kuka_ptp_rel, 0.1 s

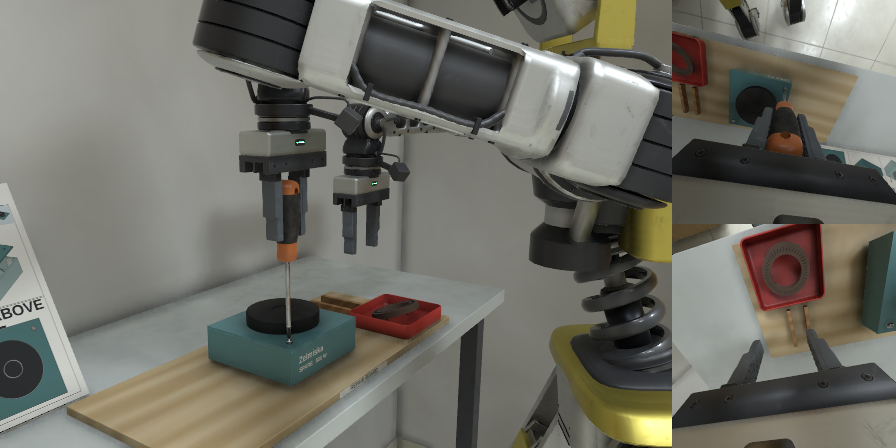R joints 103 80 -104 134 -90 88 -100, 308 -295 133, 0 -1 -100, 45 89 0, 60. L joints 107 17 -93 101 107 -89 56, 376 6 219, -1 0 -100, 46 89 0, 33. Torso joints 410. Base. Camera 220 721 368, 13 -97 -19, -99 -13 0

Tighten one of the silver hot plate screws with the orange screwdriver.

L: PTP_REL {A1 0.29, A2 -0.03, A3 -0.35, A4 0.04, A5 0.23, A6 0.32, A7 5.38}
L: GRIP(23.0)
